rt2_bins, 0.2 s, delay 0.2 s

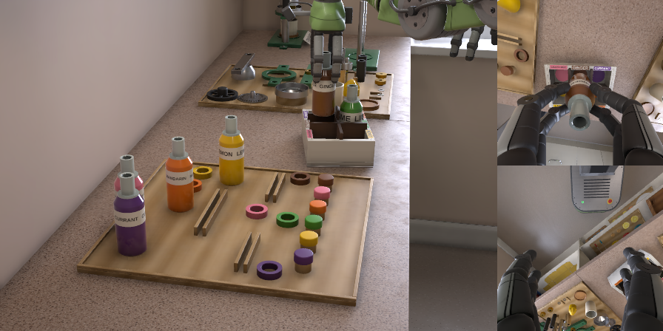R 356 -157 219, 0 0 -100, 0 100 0, 126, tips 18 -74 147, 18 74 147, -18 74 147, -18 -74 147. L 550 104 169, 0 0 -100, 76 -65 0, 27, tips 19 21 146, 18 -22 146, -18 -22 146, -18 21 146. Base. Camera -437 1155 591, 70 -60 -40, -65 -76 0

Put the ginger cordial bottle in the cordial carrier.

0 128 128 128 128 128 128 0 128 128 128 128 128 128 128 128 128 128 128 128 128 128 115 129 127 128 231 128 128 128 128 128 128 128 128 128 128 128 128 128 128 128
